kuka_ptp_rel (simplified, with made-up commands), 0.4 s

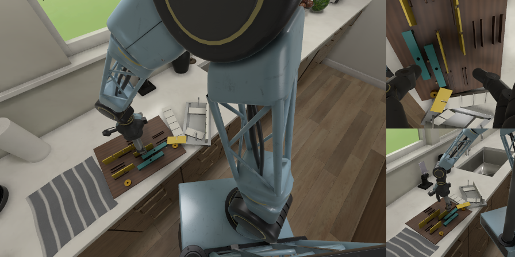R joints -46 17 7 124 -12 36 48, 404 399 1035, 11 -1 -99, 96 25 10, 91, tips 0 -64 176, 30 121 160, 0 50 178, -30 124 157. Torso joints 539. Camera 10 196 1677, 55 -6 -83, -11 -99 0

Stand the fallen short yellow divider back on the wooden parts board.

PTP_REL {A1 3.47, A2 -1.42, A3 -2.14, A4 3.02, A5 2.12, A6 1.11, A7 0.26}
GRIP(63.3)
SET_thumb({thumb_x 0.0, thumb_y 9.3, thumb_z -0.5})
SET_middle({middle_x 0.0, middle_y -9.5, middle_z -14.7})
